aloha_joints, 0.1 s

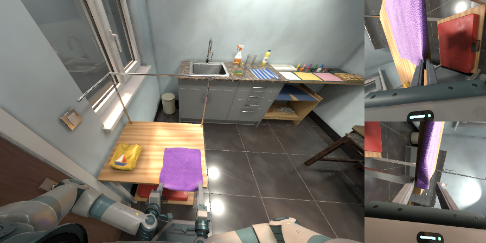R joints 17 23 -107 95 -63 -96 24, 372 -84 814, 97 0 -23, 23 0 97, 66. L joints 28 36 -111 117 -35 -92 19, 371 153 814, 79 0 -62, -62 0 -79, 8. Torso joints 901. Base. Head 4 45. Camera 134 6 1629, 70 5 -71, 7 -100 0
[0.487, 0.621, -1.931, 2.045, -0.605, -1.597, 0.339, 0.06, 0.289, 0.408, -1.864, 1.666, -1.105, -1.681, 0.413, 0.51, 0.901, 0.000, 0.000, 0.000, 0.071, 0.785]

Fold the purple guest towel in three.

[0.488, 0.621, -1.930, 2.045, -0.602, -1.595, 0.339, 0.05, 0.285, 0.414, -1.867, 1.691, -1.114, -1.694, 0.396, 0.51, 0.901, 0.000, 0.000, 0.000, 0.071, 0.787]
